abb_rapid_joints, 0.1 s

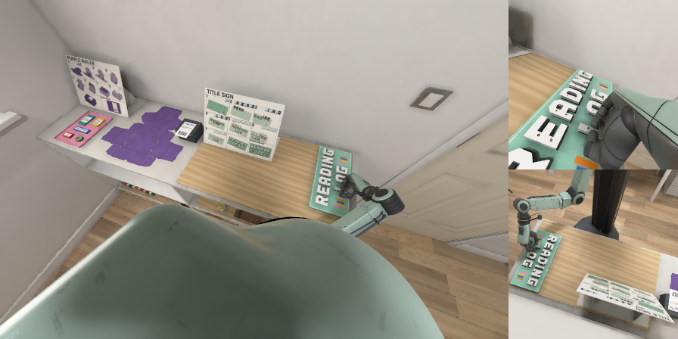R joints 20 15 98 31 -88 -25, 620 -49 40, -8 25 -97, 96 28 0, 0, tips 22 42 129, 24 68 131, 8 54 75, -14 52 67. Torso joints 647. Base. Head 41 58. Camera 82 45 792, 40 34 -85, 65 -76 0
MoveAbsJ [19.6,15.3,97.6,31.3,-88.1,-25.1], vmax, fine, tool0;
g_MoveTo 0.4;
Set_thumb [22.1,41.5,128.8];
Set_index [24.3,68.1,131.4];
Set_middle [8.1,53.9,75.3];
Set_ring [-14.2,51.9,67.1];
Set_torso [647.1];
Set_base [0.0,0.0,0.0];
Set_head [40.6,58.4];

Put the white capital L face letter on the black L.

MoveAbsJ [19.6,15.2,97.4,31.3,-87.8,-25.2], vmax, fine, tool0;
g_MoveTo 0.0;
Set_thumb [23.5,51.4,123.8];
Set_index [25.7,59.1,126.6];
Set_middle [8.1,54.0,75.2];
Set_ring [-14.3,52.0,67.1];
Set_base [-0.1,0.0,0.0];
